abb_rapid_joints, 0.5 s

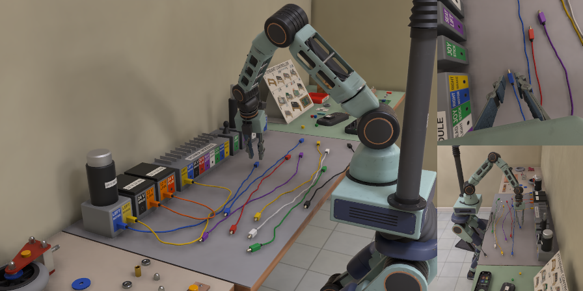R joints -15 40 -39 107 6 31 63, 502 -225 56, 5 -37 -93, -99 -13 0, 26. Torso joints 307. Base. Camera -226 1261 661, 48 -81 -33, -86 -50 -3
MoveAbsJ [-15.1,39.6,-38.5,107.5,5.8,31.0,63.3], vmax, fine, tool0;
g_MoveTo 26.4;
Set_torso [307.4];
Set_base [0.0,0.0,0.0];

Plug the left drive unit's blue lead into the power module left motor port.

MoveAbsJ [-13.4,42.0,-35.9,108.9,6.6,26.0,61.4], vmax, fine, tool0;
Set_base [0.2,0.1,0.0];
